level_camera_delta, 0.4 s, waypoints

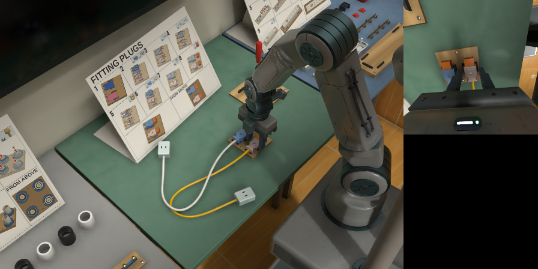R 134 1136 944, 0 100 0, 67 0 -74, 41. Base. Camera 1932, -2 76 65, 100 2 0

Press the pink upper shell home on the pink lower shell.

R500502500500500500500 B500500500
